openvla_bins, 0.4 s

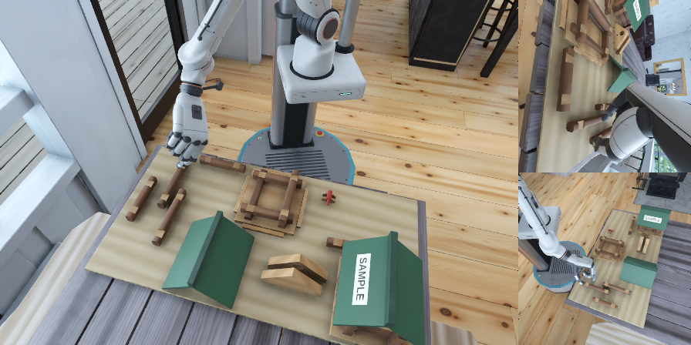R -250 -53 1040, -58 63 52, 44 77 -45, 23, tips 21 35 176, 22 98 178, 9 62 105, -14 57 94, -30 56 84. Base. Camera 872, 0 -64 -77

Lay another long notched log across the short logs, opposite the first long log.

124 139 122 112 97 86 43 128 128 128 128 128 128 128 128 128 128 128 128 128 128 128 128 128 128
